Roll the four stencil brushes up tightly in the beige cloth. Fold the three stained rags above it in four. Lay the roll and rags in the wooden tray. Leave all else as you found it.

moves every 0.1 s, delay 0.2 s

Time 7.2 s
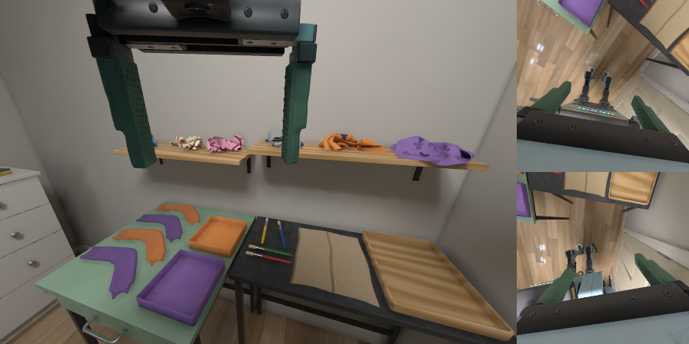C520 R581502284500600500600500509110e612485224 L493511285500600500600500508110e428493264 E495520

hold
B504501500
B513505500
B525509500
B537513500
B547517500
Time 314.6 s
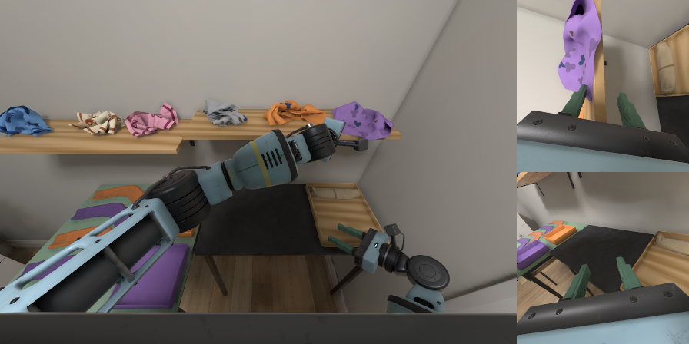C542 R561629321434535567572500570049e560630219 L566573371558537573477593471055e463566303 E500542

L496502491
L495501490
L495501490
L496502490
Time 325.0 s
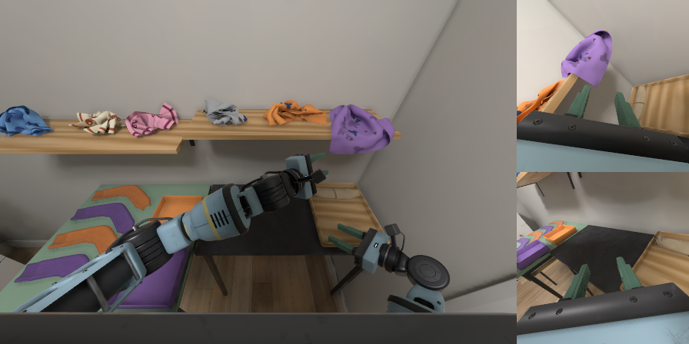C542 R561629321434535567572500570049e560630219 L551581349579509561527583452045e436597293 E500542

L497508497489508489500
L497507497489507489500
L497507497490507489500
L498507498490508489500
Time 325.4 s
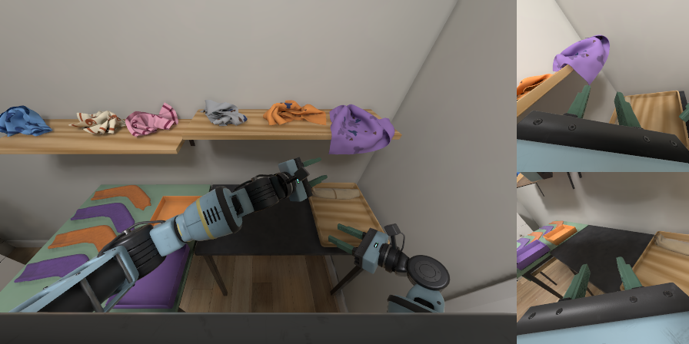C542 R561629321434535567572500570049e560630219 L550584348586504550534569436045e432598292 E500542

L498505502489508489500
L500502506489507489500
L501501509489507489500
L501501510490507489500
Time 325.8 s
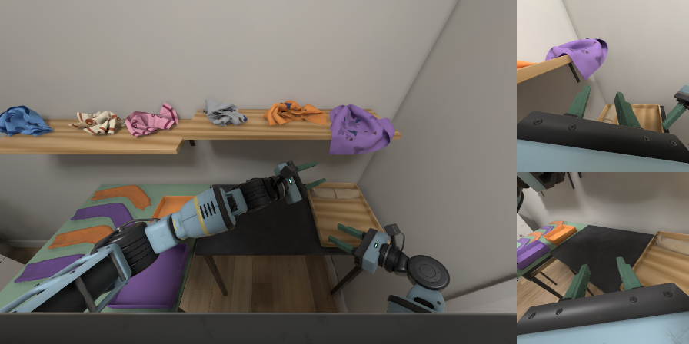C542 R561629321434535567572500570049e560630219 L549587347592497540536551422045e428596293 E500542

L500500511490507489500
L501500510489508489500
L501500510489508489500
L501500511490507489500
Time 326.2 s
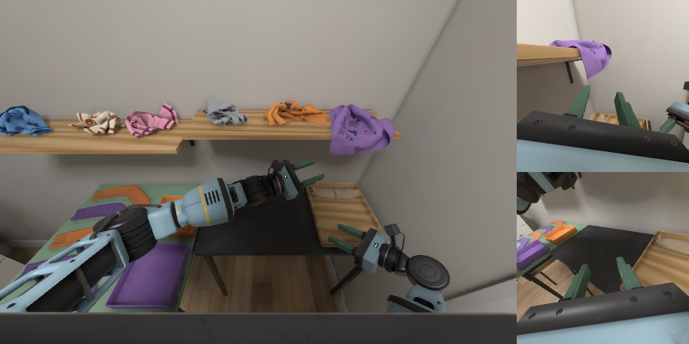C542 R561629321434535567572500570049e560630219 L549588351594487531534532411045e429588299 E500542

L501500511490507490500
L501500510490507490500
L501499508492506491500
L501500506494504494500
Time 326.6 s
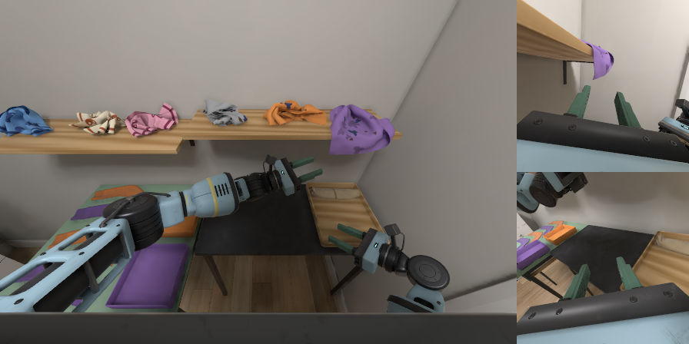C542 R561629321434535567572500570049e560630219 L550588357594475522525509404045e437581302 E500542

L500500503497502497500
hold
hold
hold
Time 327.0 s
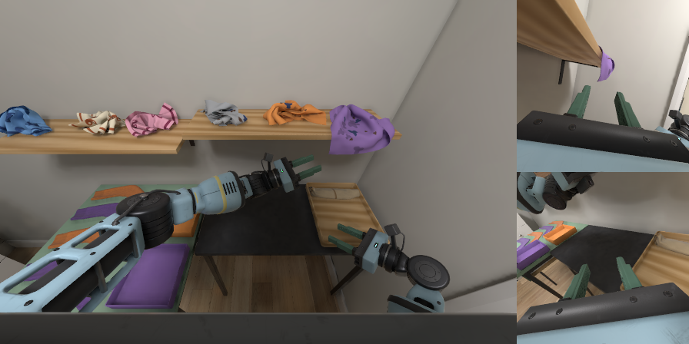C542 R561629321434535567572500570049e560630219 L550587359593469519520500402045e441581302 E500542

L504497503
L510493505
L516489508
L519488509
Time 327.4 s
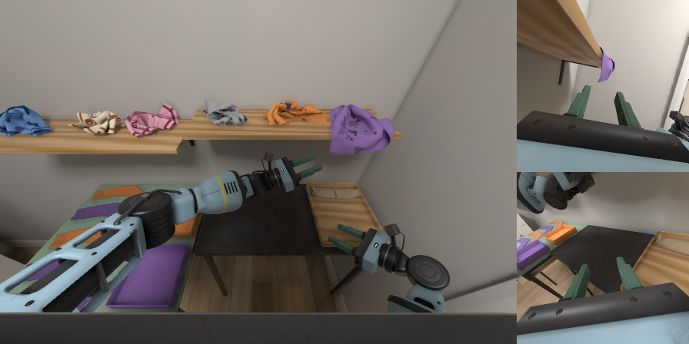C542 R561629321434535567572500570049e560630219 L551587359593469519520500402045e442581302 E500542

L519489508
L517492506
L516494504
L515495503
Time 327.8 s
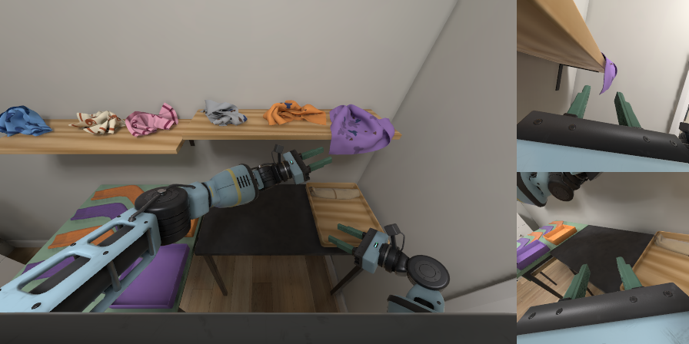C542 R561629321434535567572500570049e560630219 L559582363593469519520500402045e452577303 E500542

L512496502
L509497502
hold
hold
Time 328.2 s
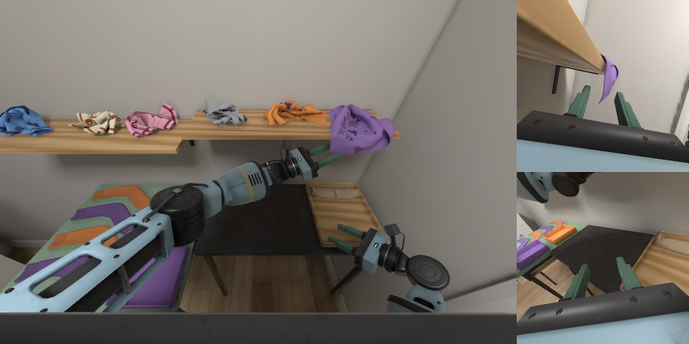C542 R561629321434535567572500570049e560630219 L565580364593469519520500402045e460575301 E500542

hold
hold
L500500500500500500495
hold
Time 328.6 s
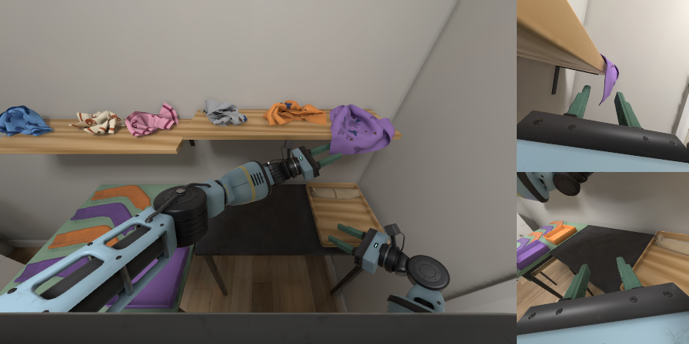C542 R561629321434535567572500570049e560630219 L566580364593469519520500402045e462575301 E500542

L500500500500500500495
hold
L500500500500500500495
hold
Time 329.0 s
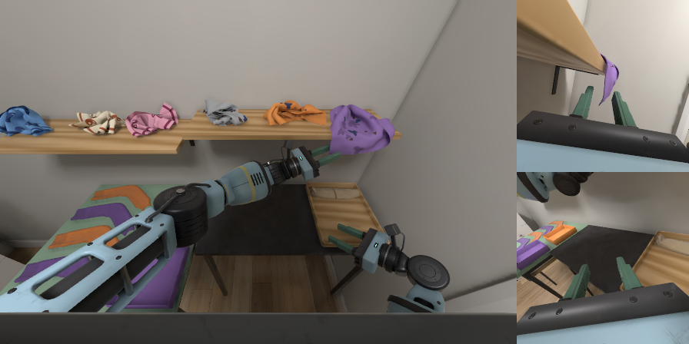C542 R561629321434535567572500570049e560630219 L566580364593469519520500402035e462575301 E500542

L500500500500500500495
hold
L500500500500500500495
hold
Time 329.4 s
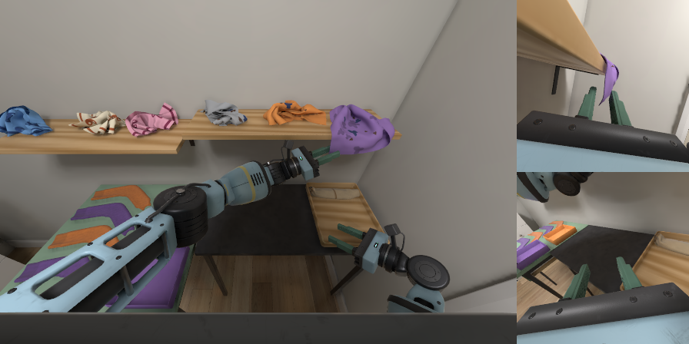C542 R561629321434535567572500570049e560630219 L566580364593469519520500402025e462575301 E500542

L500500500500500500495
hold
L500500500500500500495
hold
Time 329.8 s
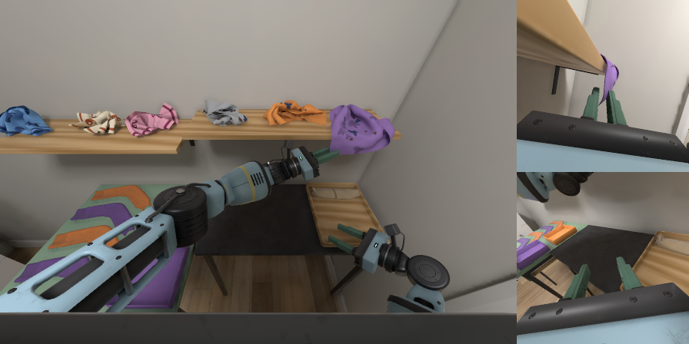C542 R561629321434535567572500570049e560630219 L566580364593469519520500402015e462575301 E500542

L500500500500500500497
hold
L500500500500500500497
hold
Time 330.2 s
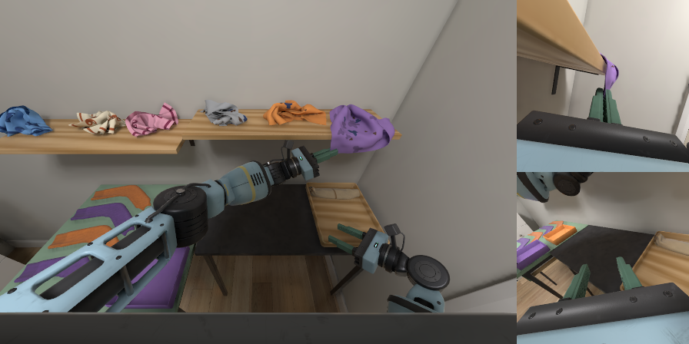C542 R561629321434535567572500570049e560630219 L566580364593469519520500402003e462575301 E500542

hold
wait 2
L500500500500500500505
hold
hold
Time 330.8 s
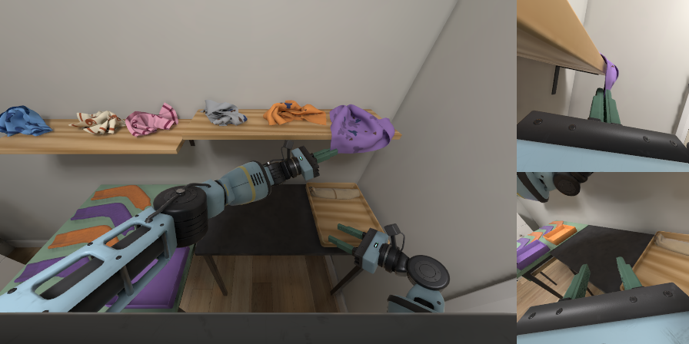C542 R561629321434535567572500570049e560630219 L566580364593469519520500402002e462575301 E500542

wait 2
L500503496498499501500
L499506490496499503500
L496507483496499505500
L495507477496500506500
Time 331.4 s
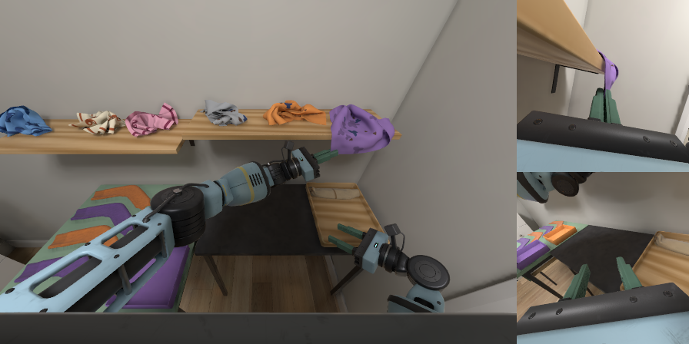C542 R561629321434535567572500570049e560630219 L566581363593470521521499402002e461575301 E500542

L494505474496501507500
L494502473498501507500
L493500473499502506500
L493500473499503505500
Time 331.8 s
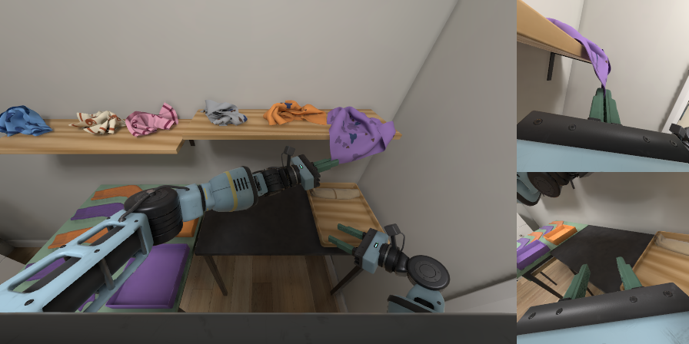C542 R561629321434535567572500570049e560630219 L563583353596481522522495403002e446578303 E500542

L492497476499503505500
L491495480500502506500
L489490489500498508500
L487485498500494509500
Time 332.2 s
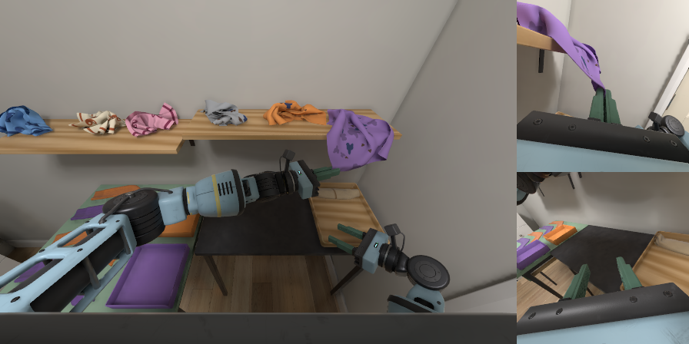C542 R561629321434535567572500570049e560630219 L560582342597489519519496402002e435580303 E500542

L485483502500493510500
L484482504500493510500
L481482504500494510500e486492501
L480483503501494510500e485489501
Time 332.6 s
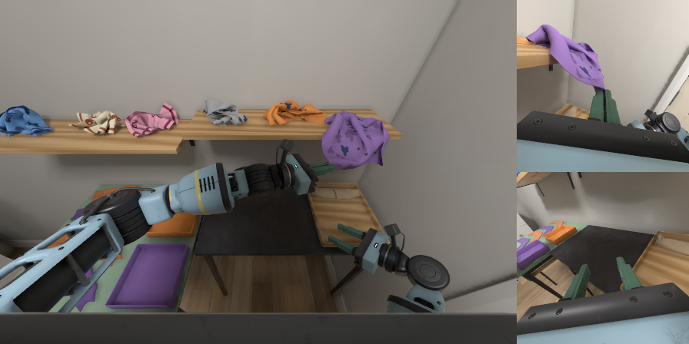C542 R561629321434535567572500570049e560630219 L554576341596503527527499404002e428579303 E500542

L478484502501495510500
L478485501501495509500
L477487500501495509500
L477488499502495509500
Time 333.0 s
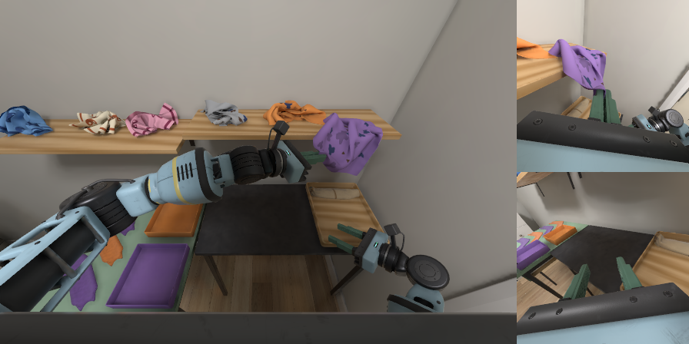C542 R561629321434535567572500570049e560630219 L544569343592516535535505406002e421574304 E500542

L476488498502496509500
L475489498502496508500
L475490498502496508500
L475491498502496509500
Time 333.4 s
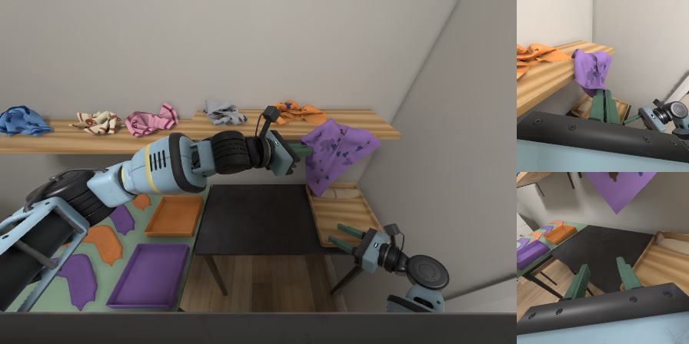C542 R561629321434535567572500570049e560630219 L534563342587527542540513409002e413566304 E500542

L474491497502496509500
L474492496501496508500
L474493496502496508500
L474493495502496508500
